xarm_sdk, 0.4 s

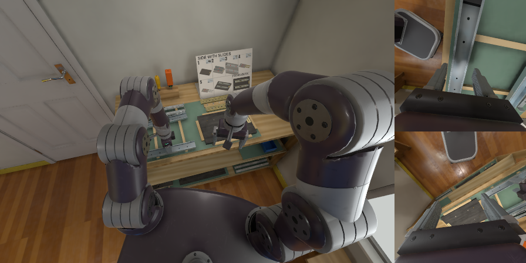R 345 -61 332, 0 0 -100, 0 100 0, 94. L 423 235 90, 1 0 -100, 92 38 1, 59. Base. Camera 13 11 891, 55 8 -83, 15 -99 0
right.set_servo_cartesian([345.1, -61.2, 332.4, -179.9, -0.1, -180.0])
right.set_gripper_position(850)
left.set_servo_cartesian([422.7, 235.3, 90.0, 179.6, -0.1, 112.5])
left.set_gripper_position(534)
base.move(0.0, 0.0, 0.0)

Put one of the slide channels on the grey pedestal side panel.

right.set_servo_cartesian([345.1, -61.3, 332.4, -180.0, -0.1, -180.0])
left.set_servo_cartesian([421.4, 235.4, 77.6, 179.6, -0.1, 112.5])
